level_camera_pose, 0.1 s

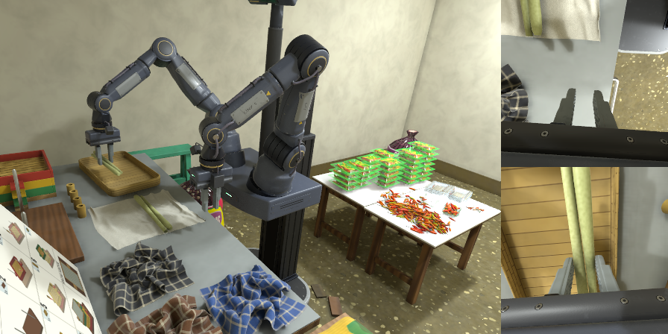R -511 537 1236, 0 100 0, -74 0 -68, 30. L -79 507 894, 0 100 0, 83 0 56, 24. Base. Camera 1390, 3 39 92, 100 -7 0
R372634559500600500426500432030 L480627473500600500583500556024 B500500500

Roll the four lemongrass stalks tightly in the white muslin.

R377631554500600500426500433027
